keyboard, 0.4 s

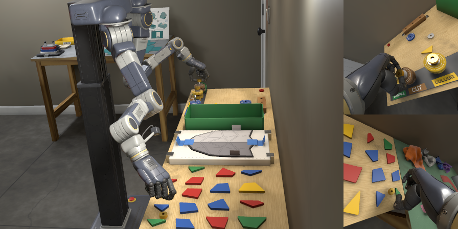R -92 702 1068, 0 100 0, 73 0 -69, 24, tips 16 20 106, 17 74 108, 6 44 74, -10 40 66, -22 39 60. L 92 678 2101, 0 100 0, -100 0 6, 10, tips 18 -29 106, 18 -64 108, 6 -44 65, -10 -41 58, -22 -41 53. Base. Camera 775, -3 38 93, 100 8 0

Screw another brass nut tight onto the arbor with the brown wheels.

L> f4 x10 index 1 1 -1 ring -1 -1 -2
